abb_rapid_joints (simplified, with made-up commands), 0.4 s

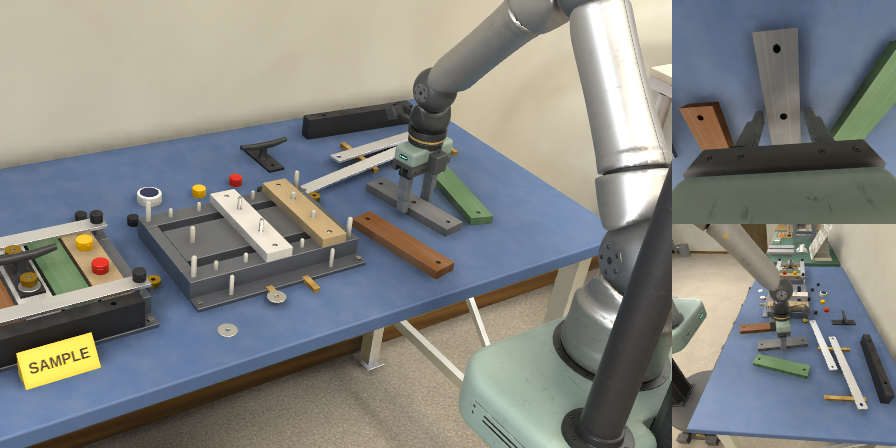R joints 17 38 15 105 -15 39 -5, 549 -49 802, 0 0 -100, 19 -98 0, 58. Torso joints 452. Base. Camera -492 926 1592, 68 -52 -52, -55 -83 11
MoveAbsJ [17.2,37.6,15.2,105.1,-15.0,39.0,-4.5], v10, fine, tool0;
g_MoveTo 57.9;
Set_torso [452.0];
Set_base [0.0,0.0,0.0];

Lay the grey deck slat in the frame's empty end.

MoveAbsJ [17.6,37.8,15.6,104.9,-14.6,39.2,-5.0], v10, fine, tool0;
g_MoveTo 29.8;
